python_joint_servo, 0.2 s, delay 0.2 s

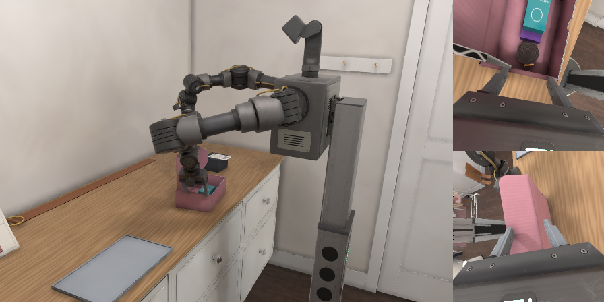R joints 97 9 -108 60 -63 51 58, 571 -21 275, -37 51 -78, 93 14 -34, 62. L joints 75 37 -103 111 -47 -14 74, 453 125 90, 7 -43 -90, -99 -16 0, 80. Torso joints 873. Base. Camera -240 1421 708, 38 -88 -28, -91 -41 4
right.servo_j([1.691, 0.148, -1.877, 1.044, -1.102, 0.890, 1.013])
right.gripper.move(0.062)
left.servo_j([1.301, 0.644, -1.796, 1.933, -0.821, -0.239, 1.297])
left.gripper.move(0.080)
torso.move(0.873)
base.move(0.000, 0.000, 0.000)

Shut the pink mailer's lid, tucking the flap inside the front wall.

right.servo_j([1.692, 0.144, -1.882, 1.038, -1.100, 0.891, 1.010])
left.servo_j([1.294, 0.636, -1.802, 1.918, -0.820, -0.241, 1.284])
